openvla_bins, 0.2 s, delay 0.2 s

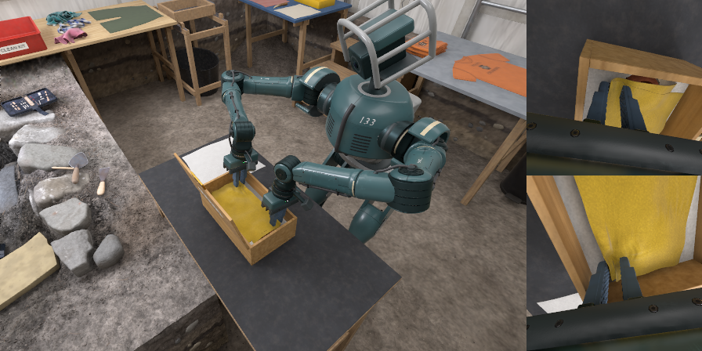R -85 23 1059, -11 76 64, -79 32 -52, 17. L 41 140 941, -12 76 64, -79 32 -53, 18. Base. Camera 837, 0 -71 -71

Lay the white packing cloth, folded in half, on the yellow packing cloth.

126 108 115 130 128 128 132 125 109 116 129 130 127 133 128 128 128
